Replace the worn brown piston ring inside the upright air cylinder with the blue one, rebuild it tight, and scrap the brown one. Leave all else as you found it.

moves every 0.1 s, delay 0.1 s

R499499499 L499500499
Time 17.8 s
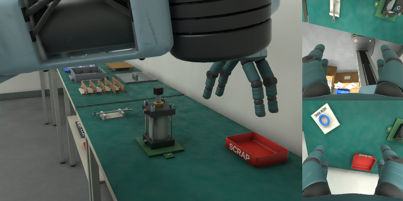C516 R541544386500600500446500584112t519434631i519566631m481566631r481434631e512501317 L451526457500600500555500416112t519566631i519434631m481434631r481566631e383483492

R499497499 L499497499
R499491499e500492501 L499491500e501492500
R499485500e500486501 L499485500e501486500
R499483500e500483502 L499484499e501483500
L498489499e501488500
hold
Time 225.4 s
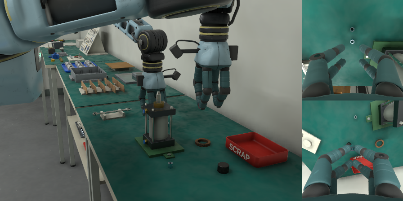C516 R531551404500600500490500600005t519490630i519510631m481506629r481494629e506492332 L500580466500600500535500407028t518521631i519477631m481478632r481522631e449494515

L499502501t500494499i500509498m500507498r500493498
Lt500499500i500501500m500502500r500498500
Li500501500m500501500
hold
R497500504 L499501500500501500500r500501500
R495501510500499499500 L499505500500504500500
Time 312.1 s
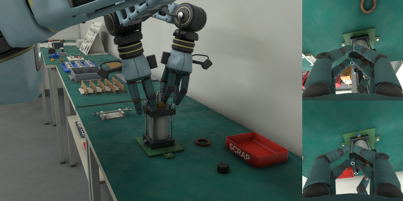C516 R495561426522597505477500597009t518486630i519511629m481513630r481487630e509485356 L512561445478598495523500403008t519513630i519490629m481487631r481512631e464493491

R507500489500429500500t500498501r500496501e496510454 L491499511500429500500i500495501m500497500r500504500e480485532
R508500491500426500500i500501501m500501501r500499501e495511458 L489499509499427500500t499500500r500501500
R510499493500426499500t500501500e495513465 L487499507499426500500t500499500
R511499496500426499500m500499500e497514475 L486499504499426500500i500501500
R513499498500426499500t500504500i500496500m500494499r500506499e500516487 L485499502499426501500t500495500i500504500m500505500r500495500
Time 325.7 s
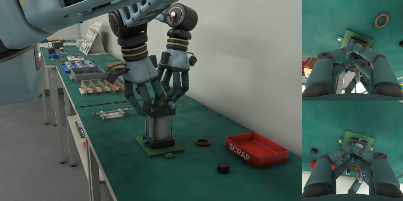C516 R496561424518598513439500579000t518492629i519505628m481511631r481489631e508484347 L511561447484597485569500427000t518507628i519495627m481489630r481510630e460491500

Rm500506500r500494500 Lm500494501r500506501
Ri500504501m500503500r500497500 Lt500503501i500495501
Rt500500501r500499500 Lm500499500r500501500
Lt500499500
R501500498500488499500t500501500 Lt500499500
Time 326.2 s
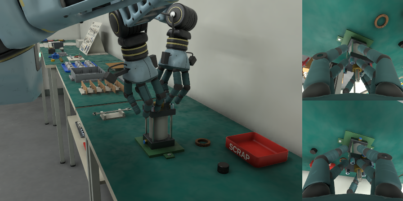C516 R496561424517598514439500579017t518483631i519517631m481517631r481483631e508484347 L511561447484597484570500428019t518518631i519483631m481483631r481517631e460491500

R504500495501468499500 Lt500499500i500501500
R507500493501449500500
R509500493501438500500e496513469
R511500495500434500500t500505500i500495500m500496500r500505500e497512477 L498499500500498500500t500495500i500504500m500504500r500496500
R511500498500433499500e499512486 L497499501500494501500
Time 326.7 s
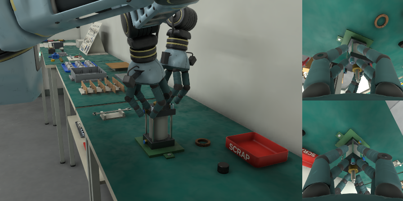C516 R499561422507597522406499534016t518484631i519517631m481517631r481483631e507488339 L511561447484597484570500428017t518516631i519484631m481483631r481516631e460491500

R509499500500445499500i500495500m500496500e501512494 L497499502500493501500t500495500i500504500m500504500r500496500
R505499501501466500500t500502500i500496500m500496500r500504500e501508498 L498499501t500497500i500504500m500504500r500496500
R499499500500497500500t500505498i500493497m500493497r500507497 L500499498500510500500t500494498i500508497m500508497r500492497
R493500500500528499500t500510496i500484493m500484493r500516493 L502499495500532500500t500488494i500518491m500518491r500482491
R489500500500551499500t500513493i500480489m500479489r500521489e499488508 L504499492500551499500t500485492i500523488m500524487r500476487
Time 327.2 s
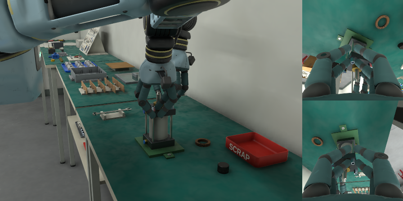C516 R501561422496597523401499483001t518492630i519508630m481512631r481489631e507491335 L511561447483597484569500428001t518508630i519491629m481489630r481511631e459490500

R487499502500562499500t500509496i500486493m500482491r500519491e501485515 L504499489500561500500t500490495i500515492m500520490r500480490
R487499504500566500500t500503499i500495498m500490496r500510496e502483525 L502499491500553500500t500497498i500505497m500512495r500488495
R488499506500567500500t500497501i500503501m500498499r500502499 L500499494500533500500t500504501i500495501m500502499r500498499
R490499508501568500500i500503501 Lt500505501m500502499r500499499
R492499511501568500500 L499499500500503500500t500506502i500493502m500499500r500502500
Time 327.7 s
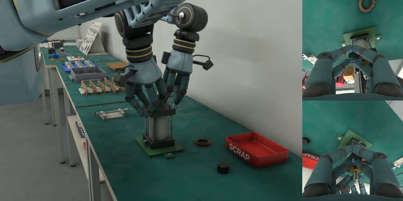C516 R497561423515597517424500565000t518492630i519507629m481512630r481489631e507486342 L512561444477597498509501400000t518508629i519493628m481488631r481511630e465494491

R495500510500556500500t500501500i500499499m500493498r500505498e501493539 L499500501500499500500t500508502i500492502m500497500r500504501
R496500506500534500500t500506497i500491495m500485494r500513494 Li500493502m500496500r500505501
Rt500505498i500492496m500488495r500511495
Rt500499500i500499500m500495498r500504498 L499499499
R499499499500499500500t500492502i500509502m500502500r500497500 Lr500501500
